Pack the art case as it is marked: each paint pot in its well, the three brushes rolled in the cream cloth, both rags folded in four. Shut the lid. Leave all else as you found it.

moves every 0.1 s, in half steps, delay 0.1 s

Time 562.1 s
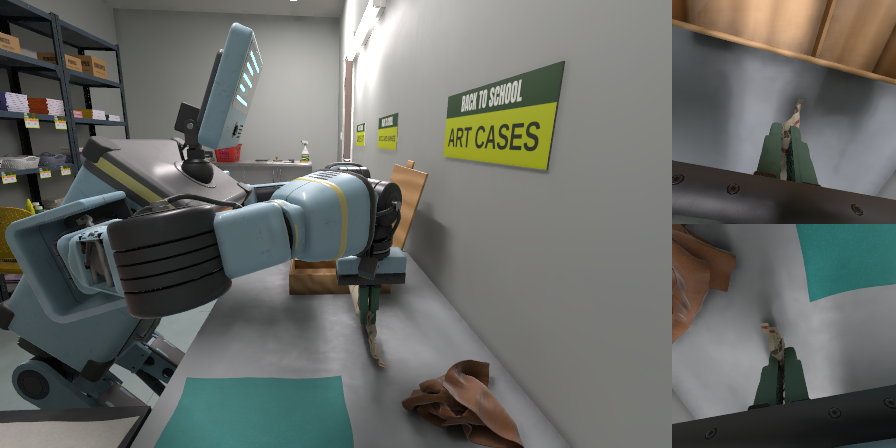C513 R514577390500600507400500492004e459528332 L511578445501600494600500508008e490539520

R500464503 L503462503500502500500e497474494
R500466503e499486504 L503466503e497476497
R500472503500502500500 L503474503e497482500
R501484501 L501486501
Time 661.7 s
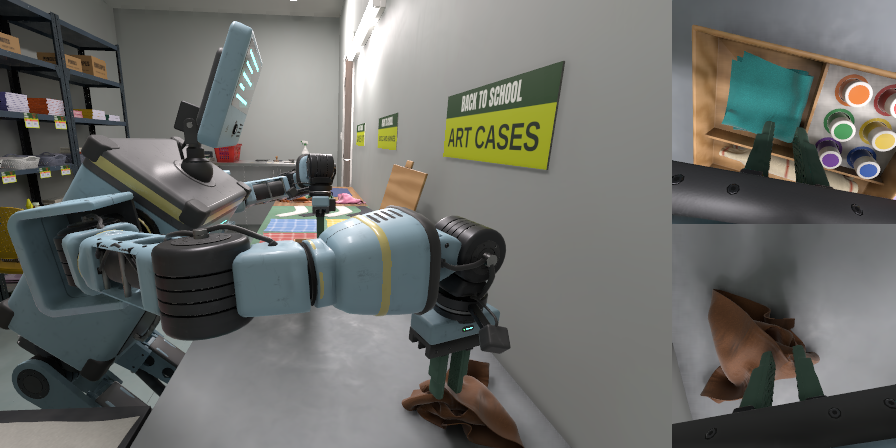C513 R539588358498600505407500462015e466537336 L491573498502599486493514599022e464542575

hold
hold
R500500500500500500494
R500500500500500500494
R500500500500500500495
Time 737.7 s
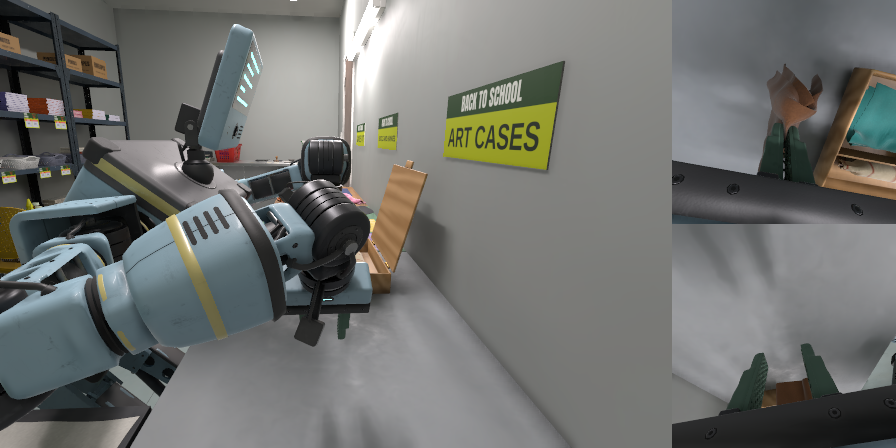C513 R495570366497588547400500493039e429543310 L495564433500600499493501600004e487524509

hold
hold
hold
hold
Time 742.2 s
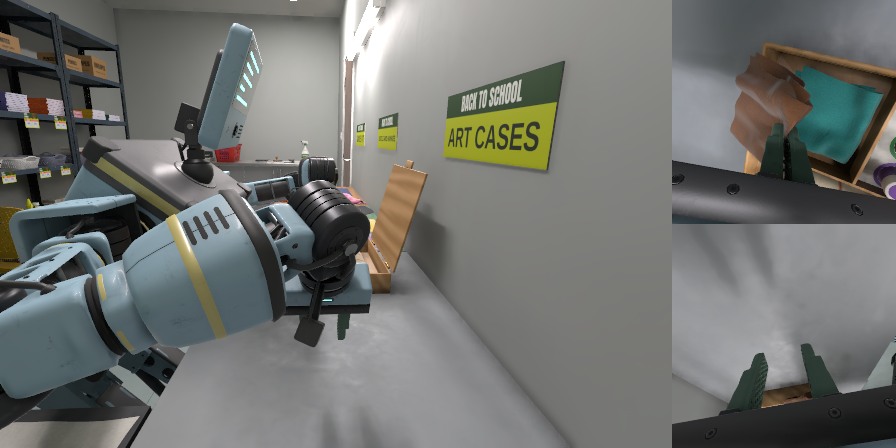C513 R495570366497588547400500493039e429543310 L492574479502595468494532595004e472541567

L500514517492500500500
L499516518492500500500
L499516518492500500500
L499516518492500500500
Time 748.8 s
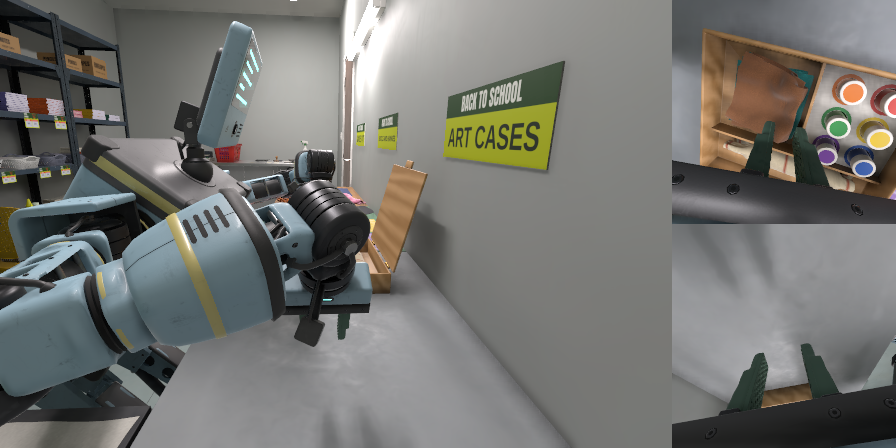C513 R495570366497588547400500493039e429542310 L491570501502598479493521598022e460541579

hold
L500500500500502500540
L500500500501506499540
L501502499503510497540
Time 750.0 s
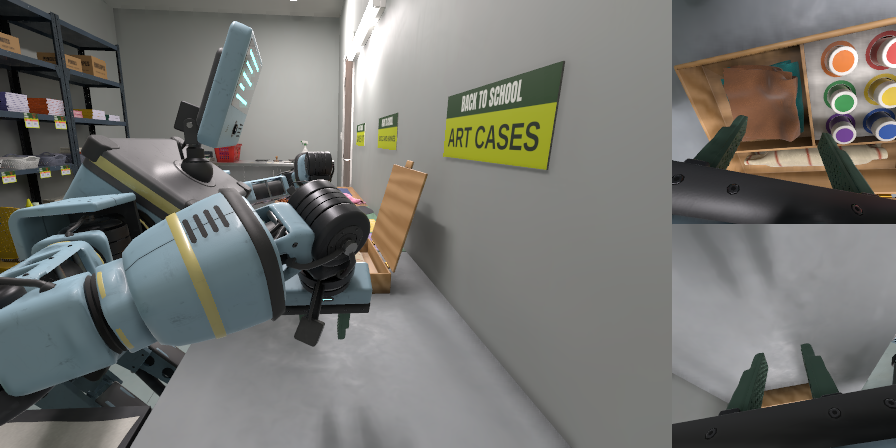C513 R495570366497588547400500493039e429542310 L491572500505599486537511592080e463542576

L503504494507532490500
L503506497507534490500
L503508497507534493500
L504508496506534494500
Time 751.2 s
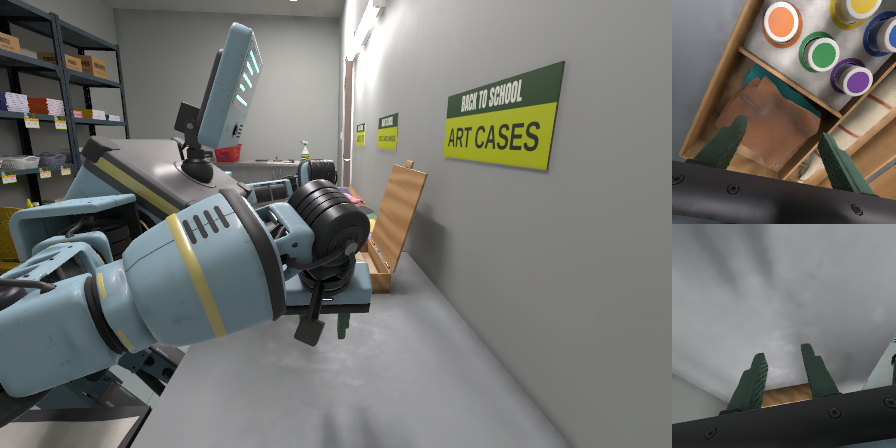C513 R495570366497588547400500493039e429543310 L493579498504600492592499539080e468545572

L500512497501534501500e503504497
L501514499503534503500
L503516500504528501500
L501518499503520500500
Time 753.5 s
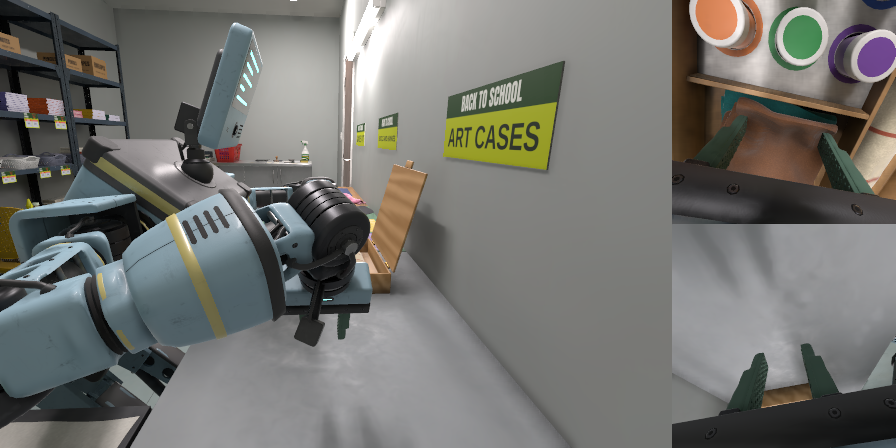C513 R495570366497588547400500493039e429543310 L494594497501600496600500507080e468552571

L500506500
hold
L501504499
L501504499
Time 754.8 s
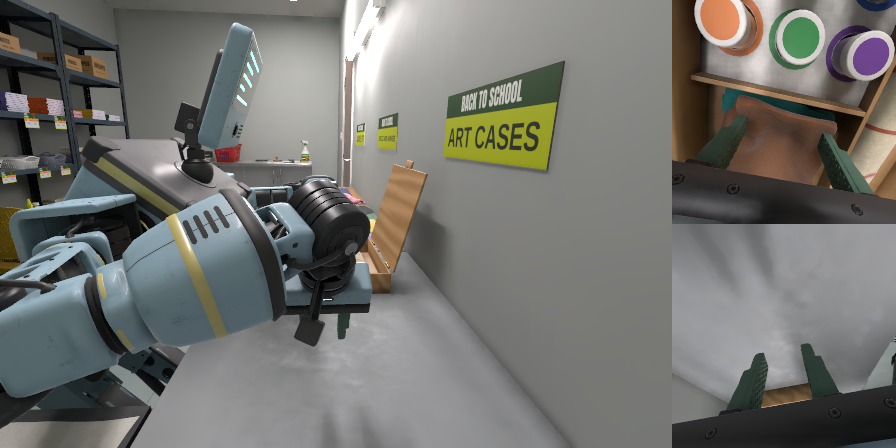C513 R495570366497588547400500493039e429543310 L494592497500600497600500506080e469551570

L499466504497500500500
L497462509
L497458514496500499500
L497454517494500500500
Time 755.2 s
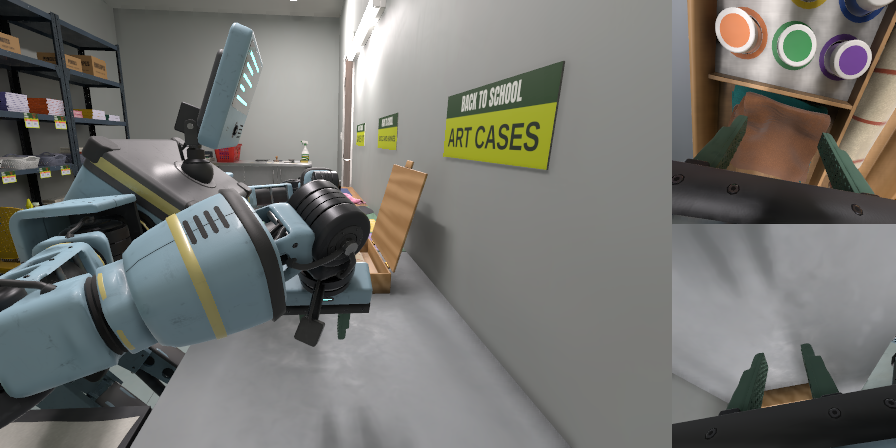C513 R495570366497588547400500493039e429543310 L493585498500600495600500506080e468548571

L496456524494500500500
L496458530494500500500
L496460538494500500500
L496464544494500500500
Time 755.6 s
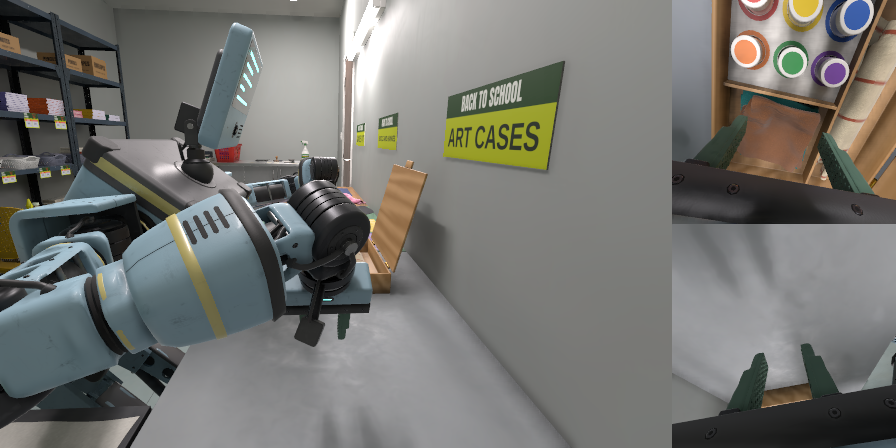C513 R495570366497588547400500493039e429543310 L493575503501600491600500506080e464545575

L498466545e465488530
L498468542497500500500e466484526
L498476531497500500500e476490516
L499484521497500500500
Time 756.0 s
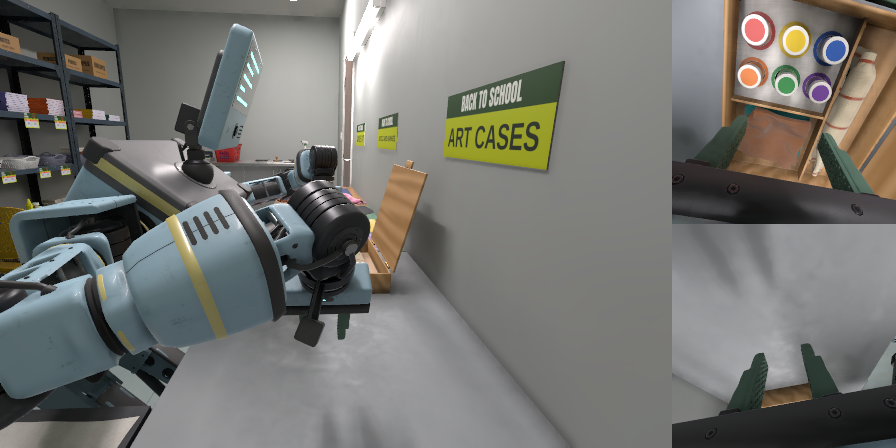C513 R495570366497588547400500493039e429543310 L492567513501599488600500507080e457542582

hold
hold
hold
hold
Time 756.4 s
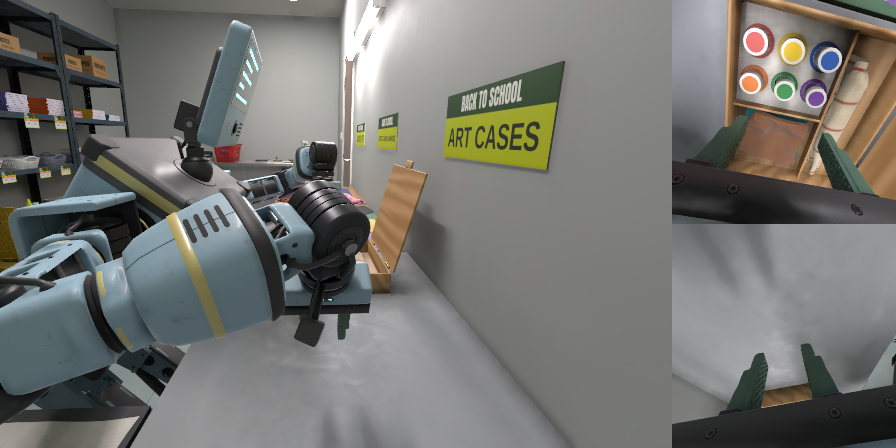C513 R495570366497588547400500493039e429542310 L492565516501599486600500507080e454542583

L503494500501496499503
L507486501503490497500
L513474501503482494500
Re501500499 L517466500504476493500e507474493
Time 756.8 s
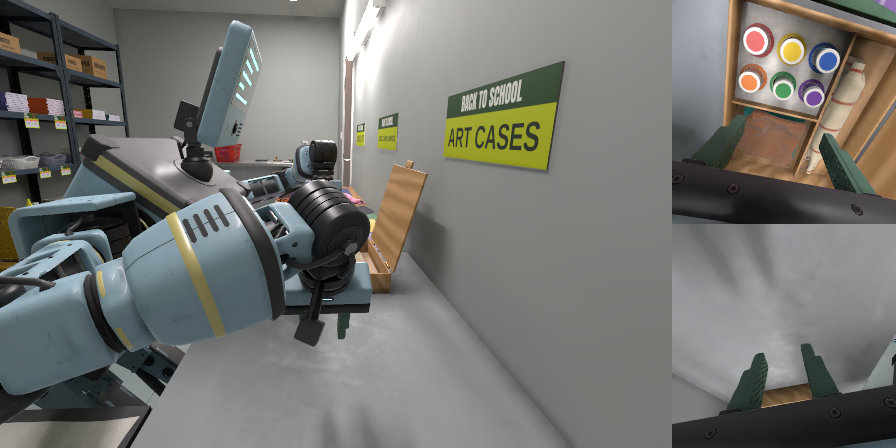C513 R495570366497588547400500493039e429542310 L493564516502599487599499510083e455541583

L518462501504472493500e504462490
L520458503504470490500e501456490
L521456501504470490500e504458487
L521458501506470491500e507464487
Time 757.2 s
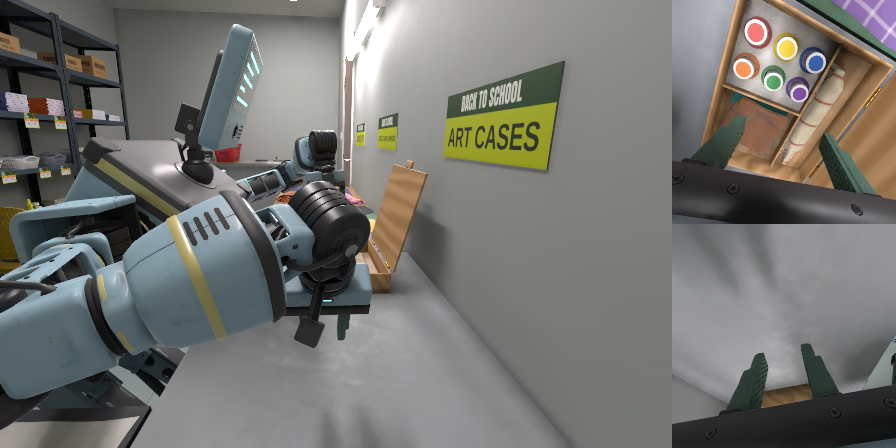C513 R495570366497588547400500493039e429543310 L497555516510599492595493530083e456534581

L523462500506470491500
L527460498508470491500
L531460497510470493500
L532460495511470491500e518458467
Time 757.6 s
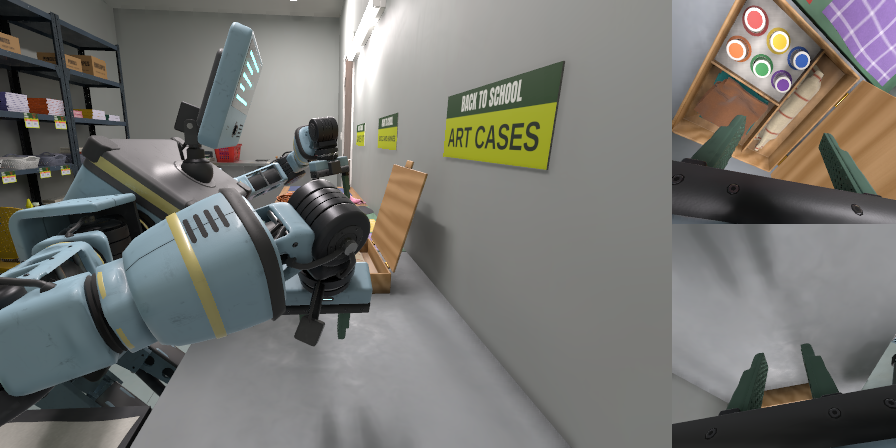C513 R495570366497588547400500493039e429542310 L502546516518598500585485551083e459527577

L532462493511470491500e511448466
L534462494511472491500
L534462494510472493500
L534462494510472493500
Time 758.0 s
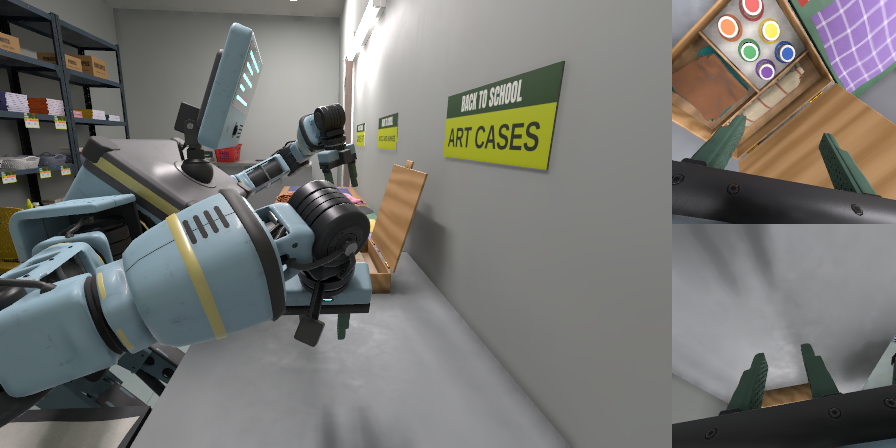C513 R495570366497588547400500493039e429543310 L509537515522597513570475567083e463517569

L532462495510472493500
L531462494511470491500
L531462494511470491500
L531462494508474491500
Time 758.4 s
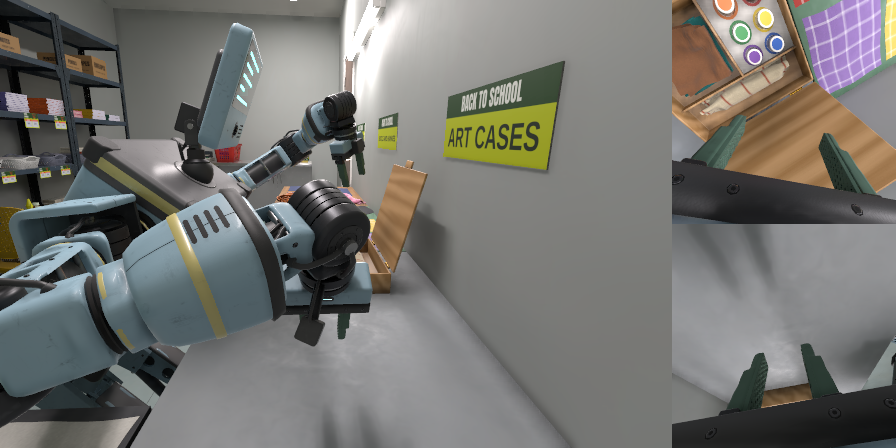C513 R495570366497588547400500493039e429543310 L517529514523594525552467578083e465507559

L532466495503476489500e497464463
L532474495494480486500e497478477
L534480494487484482500
L535482495483488478500
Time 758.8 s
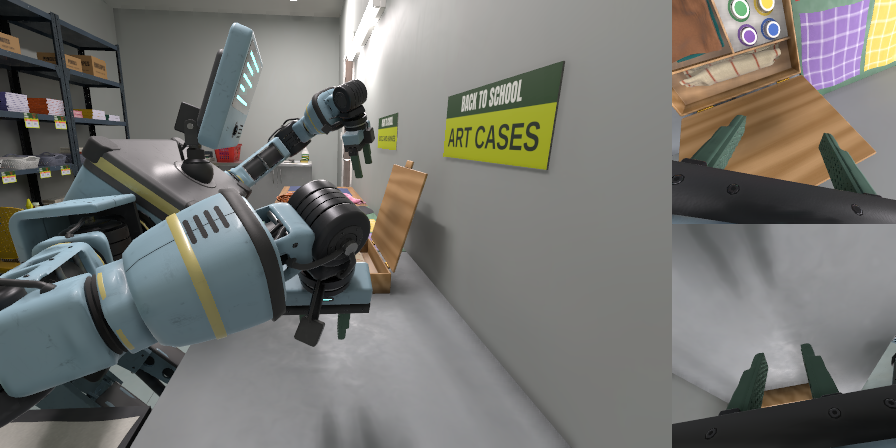C513 R495570366497588547400500493039e429543310 L524522513525592531534462586083e465499551

L535482495481488476500
L535484495480488478500
L535484495480488478500
L534484497480488478500
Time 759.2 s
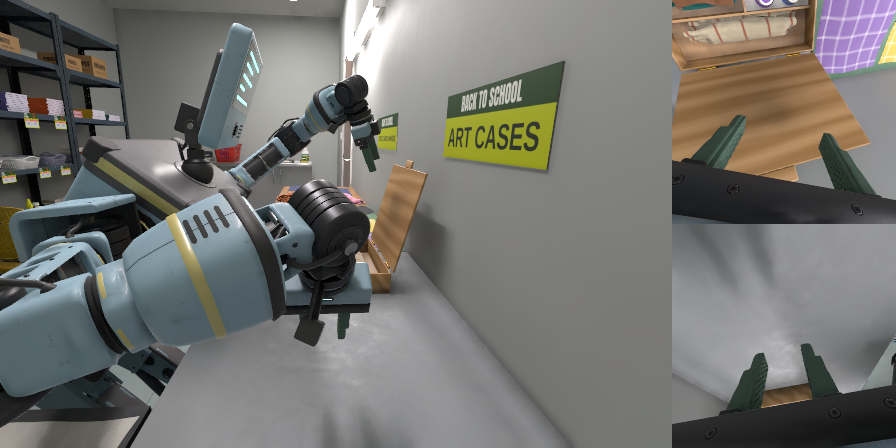C513 R495570366497588547400500493039e429543310 L532518512537590522519470593083e465500552

L535482495480490478500
L535482495481490476500e509520511
L534482497481488476500e513524510
L534482497480488478500e509520508
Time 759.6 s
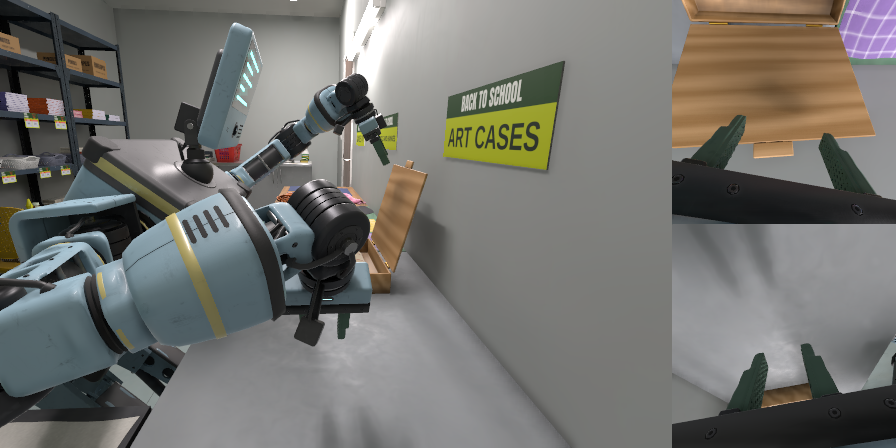C513 R495570366497588547400500493039e429542310 L539514511551585513506482598083e465503554

L534482497481488479500e511522506
L531482497483490480500e511522506
L524488498487492485500e506514506
L514492500491496489500
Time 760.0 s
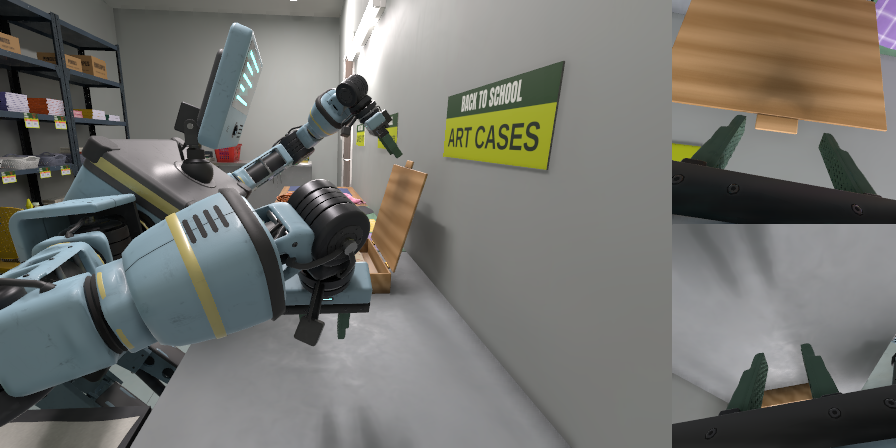C513 R495570366497588547400500493039e429542310 L547510510563577506496496600083e468507556

L507496499
hold
hold
hold
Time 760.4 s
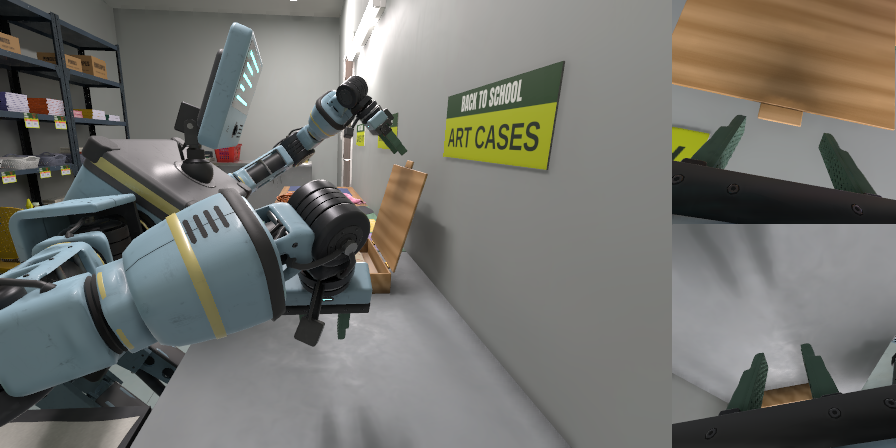C513 R495570366497588547400500493039e429542310 L549509510567574504494500600083e468508556

L503504500500498500493
L507508499
L511514497
L517518497500500500496
L518520498
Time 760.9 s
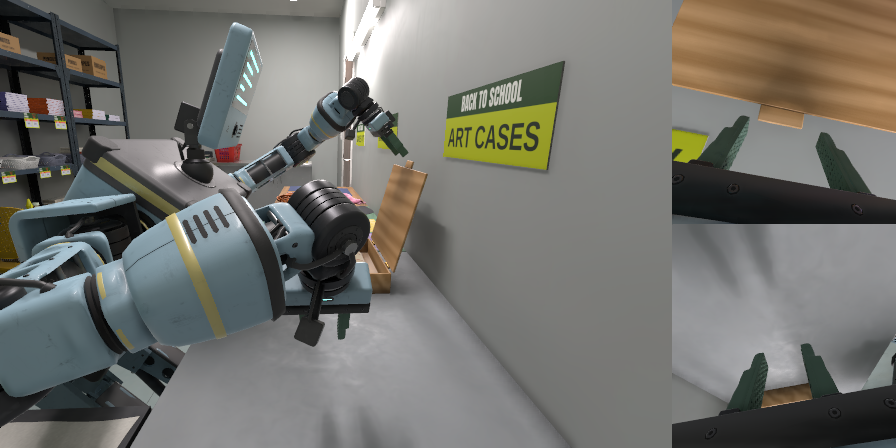C513 R495570366497588547400500493039e429542310 L550510510567574505493500600076e469509556

L518520498
L516518498
L514516500
L513516501
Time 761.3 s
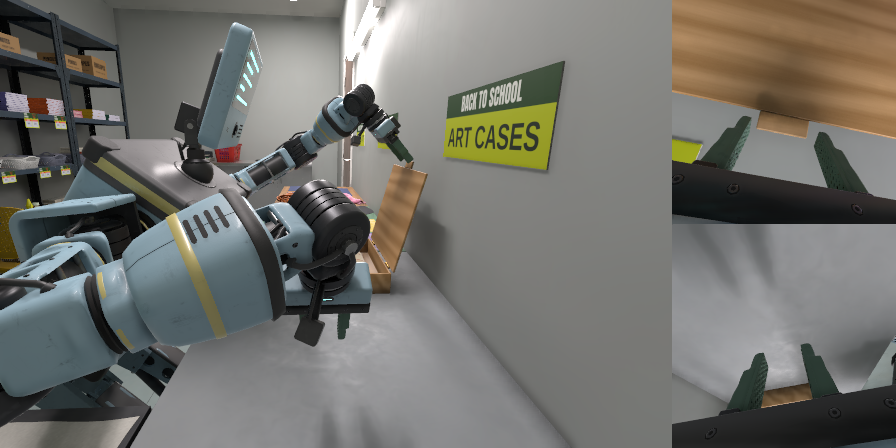C513 R495570366497588547400500493039e429542310 L554515510567574505493500600072e470511555

L513514501
L510510501
L506506500
hold
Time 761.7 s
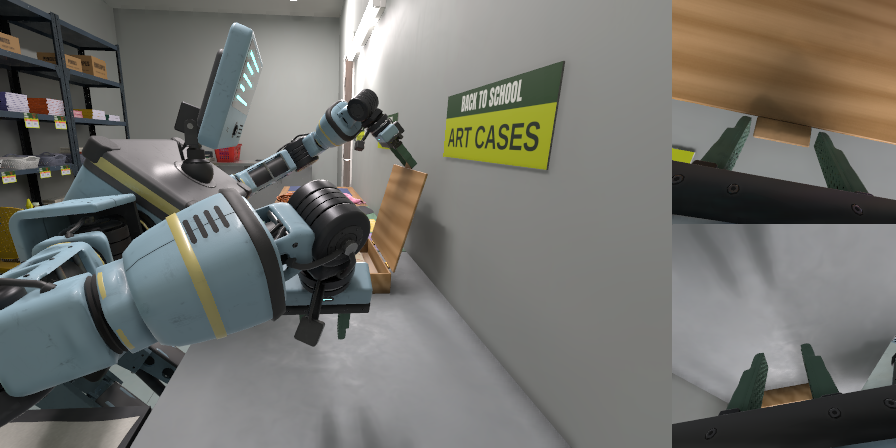C513 R495570366497588547400500493039e429542310 L557518510567574505493500600072e471513555

hold
hold
L500500500500500500497
hold
L500500500500500500497
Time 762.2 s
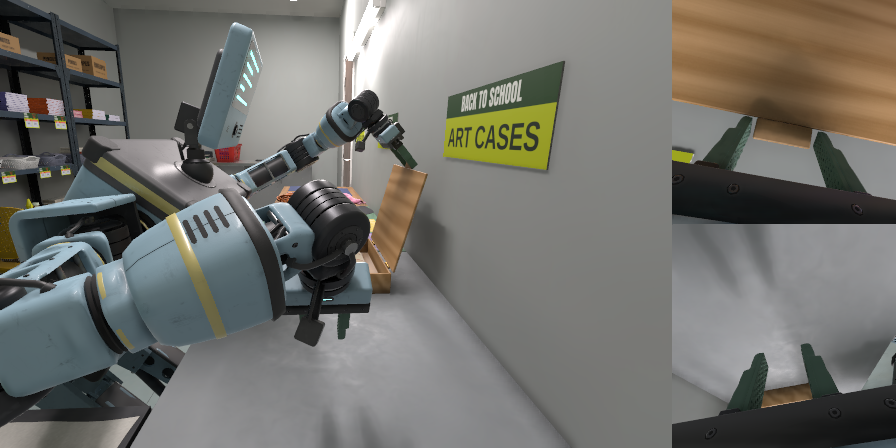C513 R495570366497588547400500493039e429542310 L557518510567574505493500600069e471513555

hold
L500500500499500501497
hold
L501500499500500500497
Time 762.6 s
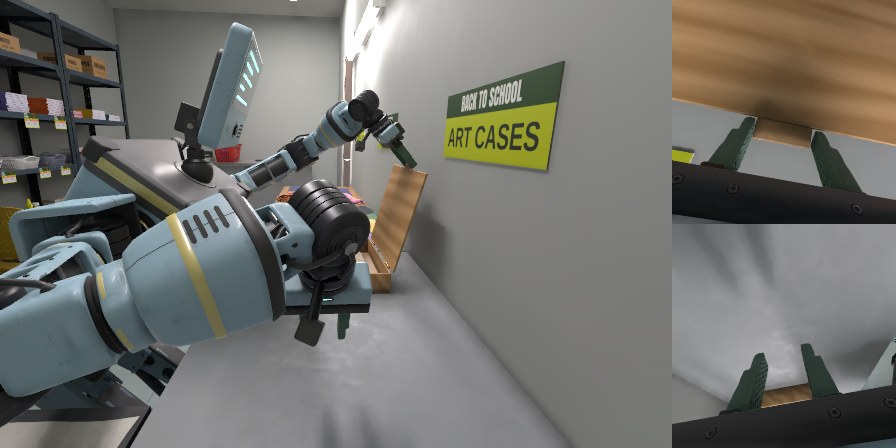C513 R495570366497588547400500493039e429542310 L557518510566575505493500600064e472513555

hold
L500500500500500500497
hold
L499500501500500500497
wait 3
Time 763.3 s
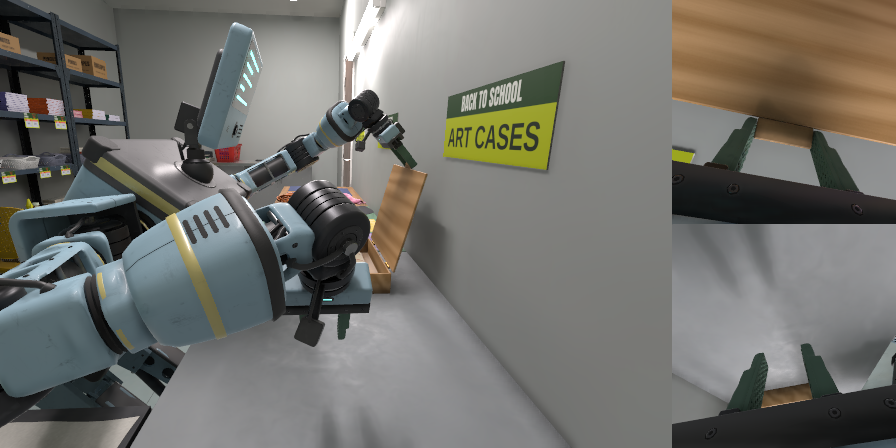C513 R495570366497588547400500493039e429542310 L557518510567574505493500600060e472513555

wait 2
L493500501
L483498500
L470496499501500504500
L462494499501500507500
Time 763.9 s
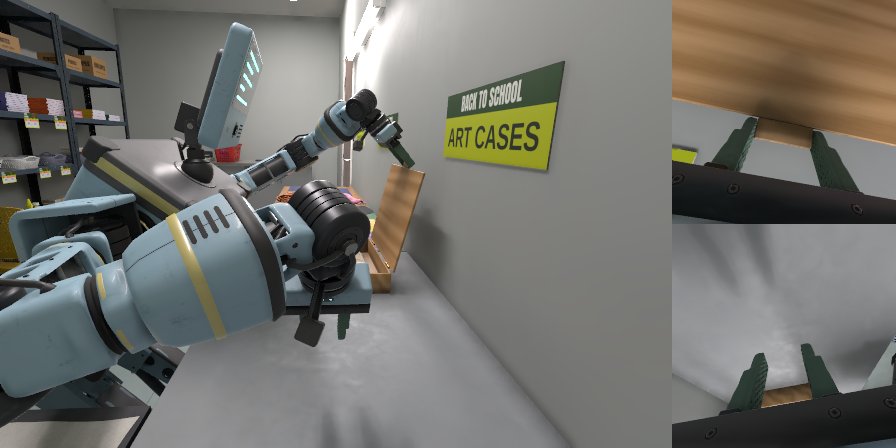C513 R495570366497588547400500493039e429542310 L554517509567574505493500600060e471513556

L456494499501502507500
L452496498500502506500e483492517
L450496499500502506500e482488516
L450498499501500507500
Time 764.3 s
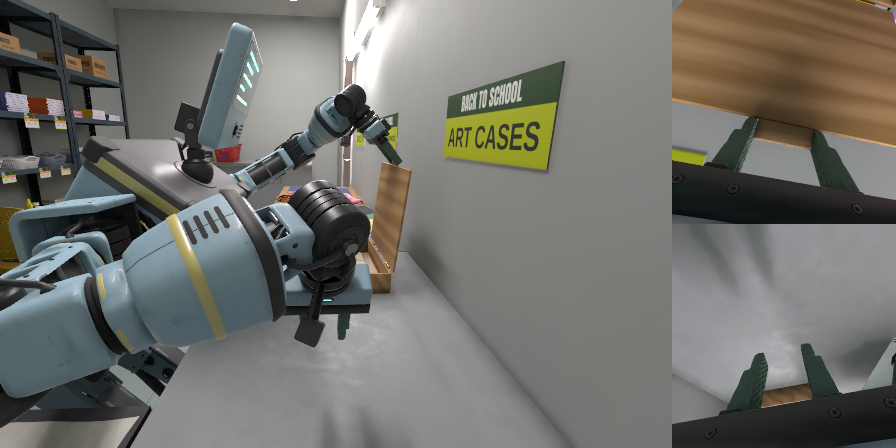C513 R495570366497588547400500493039e429543310 L544516509564577504493501600060e468512558

L450500499500500508500
L450502499502502510500
L450504499502500510500
L450506499502500510500
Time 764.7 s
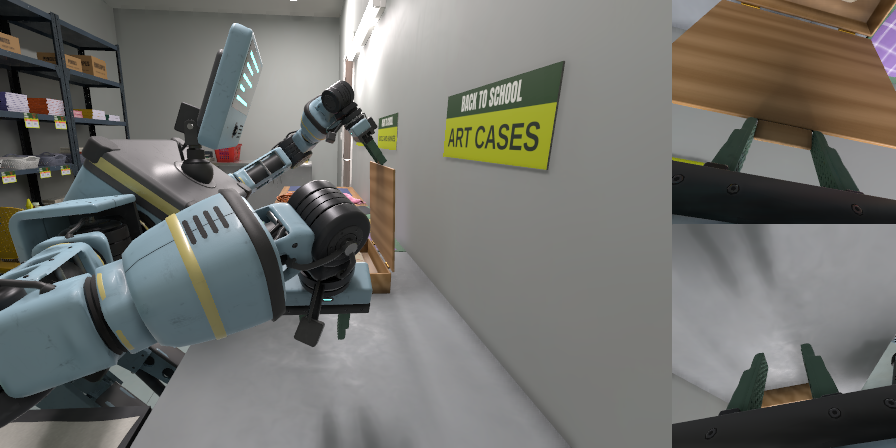C513 R495570366497588547400500493039e429543310 L533516508559581504493500600060e465510561

L452508501500500511500
L452510501500500511500
L452512501500500511500e487494510
L452514501500500511500
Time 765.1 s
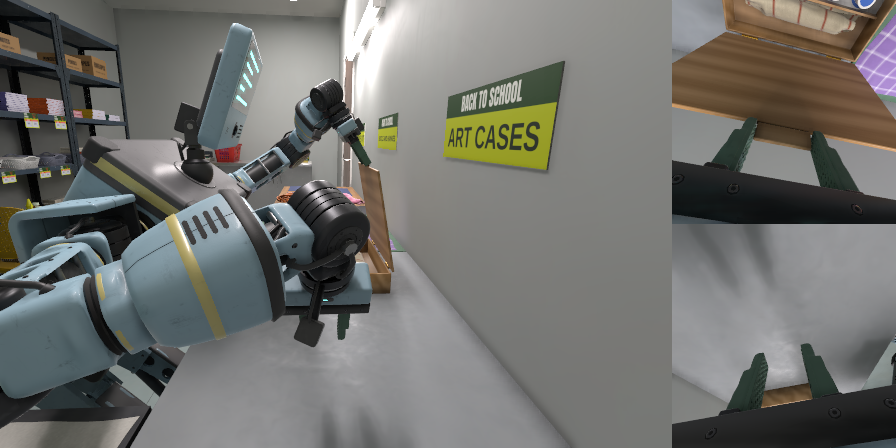C513 R495570366497588547400500493039e429543310 L522517507553585503493500600060e463510564

L452516501502498513500
L453518502502498513500
L455520501502500513500
L455522501500500514500
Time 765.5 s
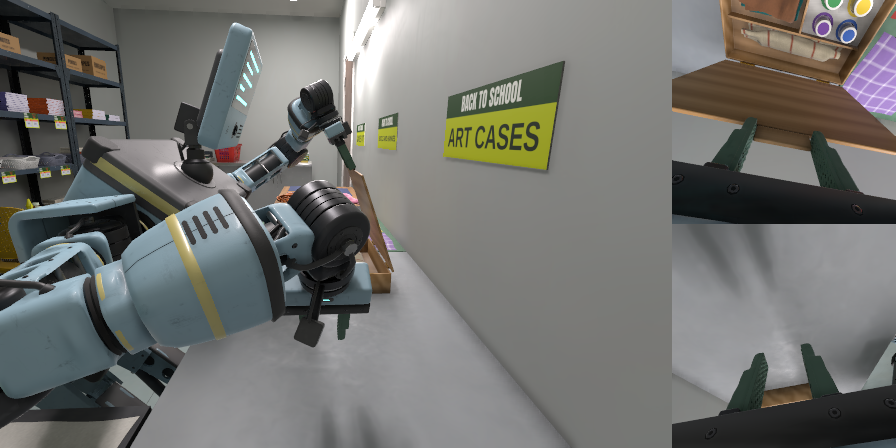C513 R495570366497588547400500493039e429543310 L512520506546589503493500600060e461510566

L455524501499500516500
L458526500499500516500
L458528500502500516500
L459530502502500516500e490500510
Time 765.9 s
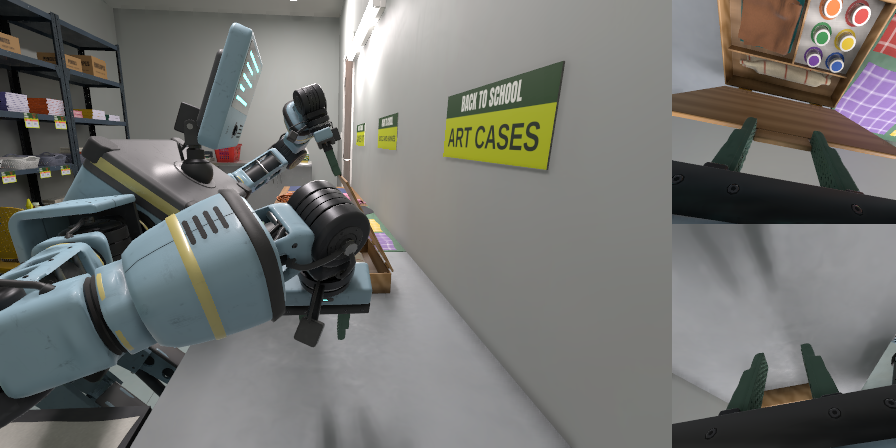C513 R495570366497588547400500493039e429543310 L501525506536593502493501600060e460511568

L460530500500500514500e492504511
L465528502500500514500
L473522502502500513500
L484516502
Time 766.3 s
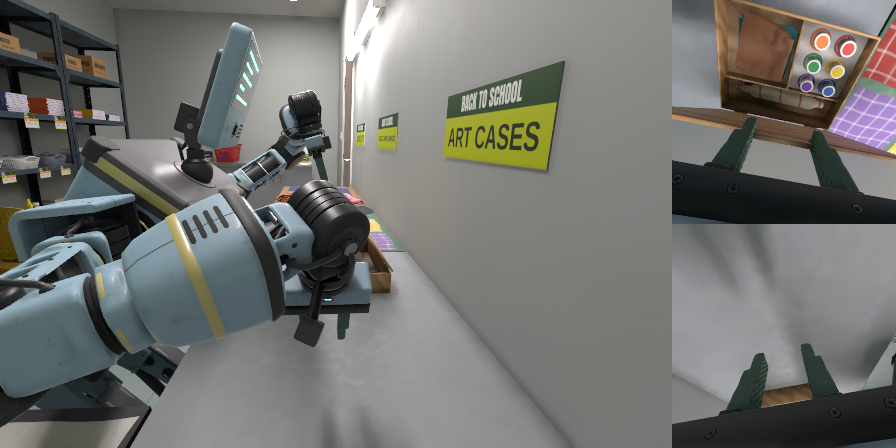C513 R495570366497588547400500493039e429542310 L492531505525597501493501600060e458513570

L493508501
L499504501501500501500
hold
hold
L497506503501500504500
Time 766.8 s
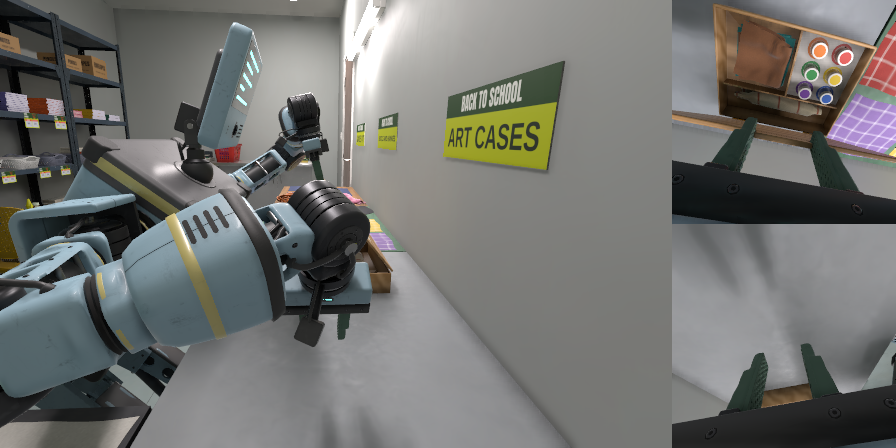C513 R495570366497588547400500493039e429542310 L491532505525597501493501600060e458513571

L490514502501500507500
L482522502502500510500
L475532500503500514500
L469538500503500517500
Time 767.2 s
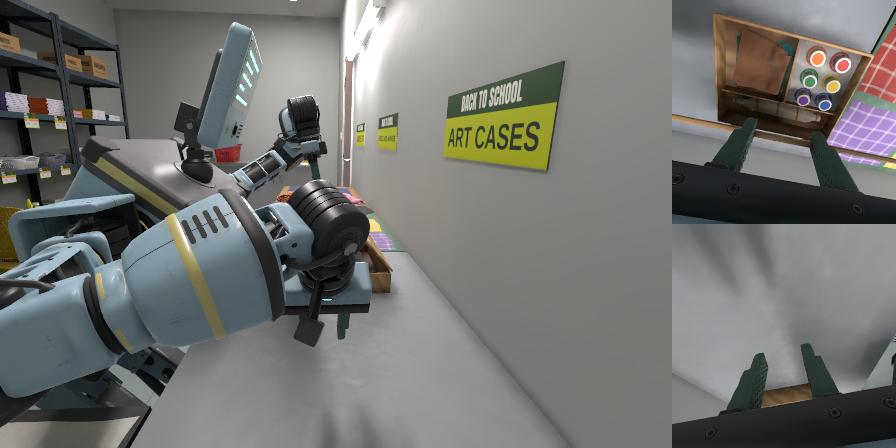C513 R495570366497588547400500493039e429542310 L488535505520598501493501600060e458514571

L469540500503500517500
L469542500500500517500
L472542500500500517500
L472544500502500516500
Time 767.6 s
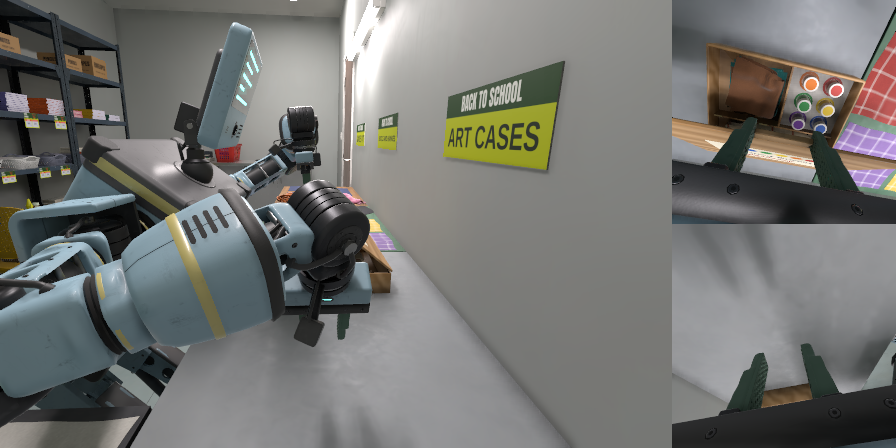C513 R495570366497588547400500493039e429542310 L481543505508600500493500600060e458518573

L473544502502500516500e499514507
L475544500502500516500e499512507
L477544500502500516500
L477544500502500516500
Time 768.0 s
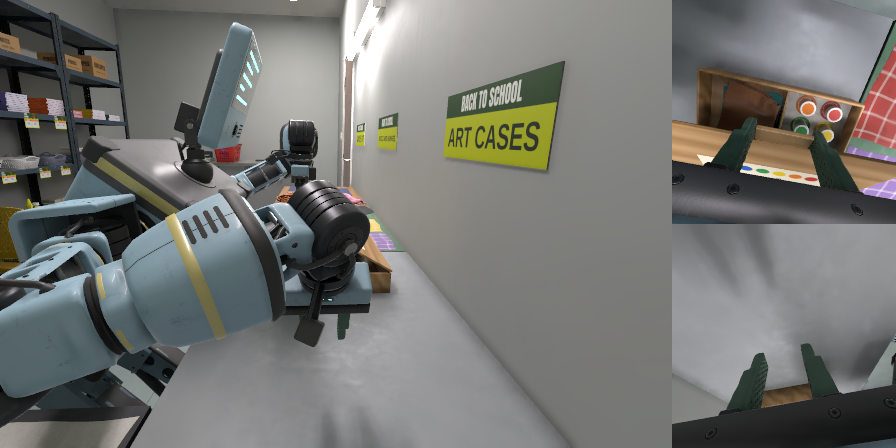C513 R495570366497588547400500493039e429542310 L474552504496600500494500600060e458521575

L480544500502500516500
L480544500500500514500
L482546502500500514500
L483546500502500513500
